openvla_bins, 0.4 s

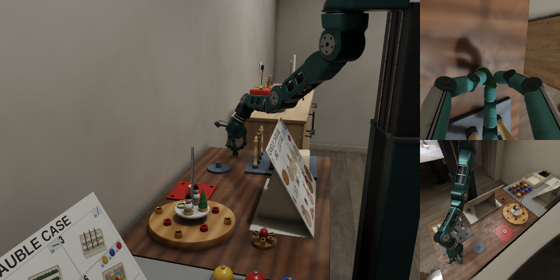R 120 32 1798, 0 72 70, 73 -48 48, 13, tips 0 -15 152, 13 8 153, -13 7 153. Base. Camera 612, -1 -96 -29

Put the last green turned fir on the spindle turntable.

127 125 127 130 123 125 0 128 131 126 125 126 126 132 125 126 128 128 128
